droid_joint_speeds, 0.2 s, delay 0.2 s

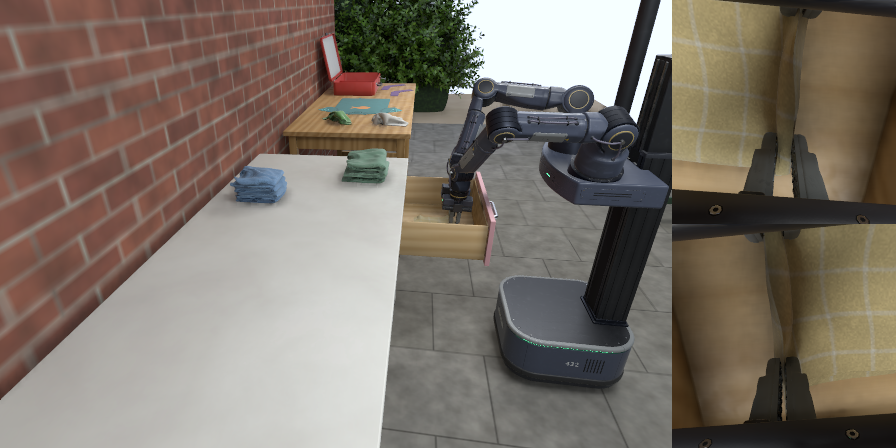R joints 5 83 20 82 -78 40 -22, 492 -49 650, 5 1 -100, 100 2 5, 3. L joints 8 83 22 83 -81 41 -20, 491 60 650, 5 -2 -100, -100 -2 -5, 12. Torso joints 531. Base. Camera 639 1654 1457, 18 -87 -46, -98 -19 -3

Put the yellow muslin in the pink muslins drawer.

[0.00, 0.01, -0.01, 0.00, -0.01, -0.01, 0.02, 1.00, 0.00, 0.01, -0.01, 0.00, -0.01, -0.01, 0.01, 0.94, 0.000, 0.000, 0.000, 0.00]
